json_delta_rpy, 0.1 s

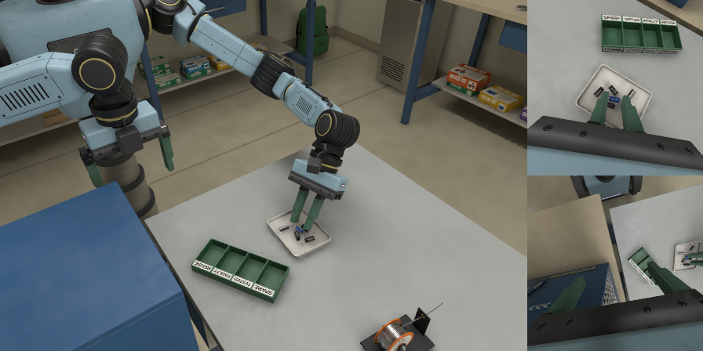R 485 -40 230, 0 0 -100, 0 100 0, 110. L 591 244 35, 17 -55 -82, -96 -29 -1, 24. Camera 1072 -143 684, -65 40 -64, 55 83 -4

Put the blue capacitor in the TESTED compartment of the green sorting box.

{"left": {"position": {"x": 0.6, "y": -1.0, "z": -1.3}}}
